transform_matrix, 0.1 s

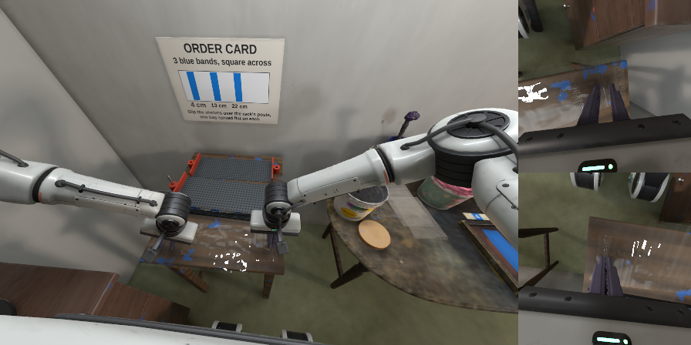R 371 -13 13, 0 0 -100, -2 100 0, 2. L 329 326 21, -1 43 -90, -2 90 43, 19. Base. Head 6 47. Camera 148 7 590, 68 7 -73, 10 -100 0
right matrix: -1.000 -0.022 0.003 0.371 -0.022 1.000 0.003 -0.013 -0.003 0.003 -1.000 0.013; gripper: 0.002
left matrix: -1.000 -0.023 -0.007 0.329 -0.024 0.900 0.435 0.326 -0.004 0.435 -0.900 0.021; gripper: 0.019
base: 0.000 0.000 0.000
head: 0.098 0.822

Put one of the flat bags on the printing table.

right matrix: -1.000 -0.022 0.002 0.371 -0.022 1.000 0.001 -0.014 -0.002 0.001 -1.000 0.009; gripper: 0.000
left matrix: -1.000 -0.022 -0.010 0.328 -0.025 0.901 0.433 0.327 0.000 0.433 -0.901 0.018; gripper: 0.020
head: 0.101 0.820
